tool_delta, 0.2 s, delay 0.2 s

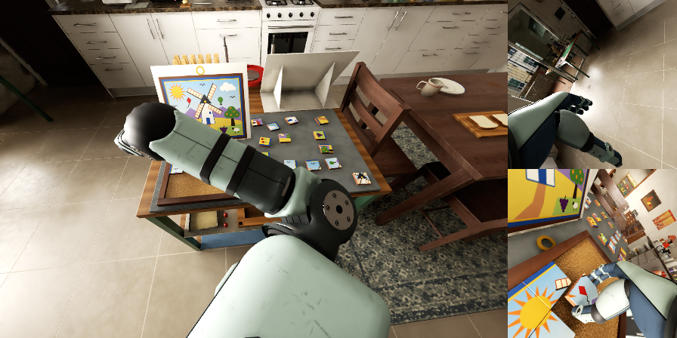R -231 521 390, 0 100 0, 100 0 10, 45, tips 13 10 104, 20 68 105, 5 68 105, -8 36 47. L -546 315 -137, 0 100 0, 88 0 -47, 81, tips 13 10 103, 18 -89 104, 3 -89 105, -11 -90 102. Base. Head -53 55. Camera 576, 0 82 57, 100 0 0

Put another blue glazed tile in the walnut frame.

R500500503500500500485t500514498i499493500m501494498r500500500 L500500500 B500500500 E501500
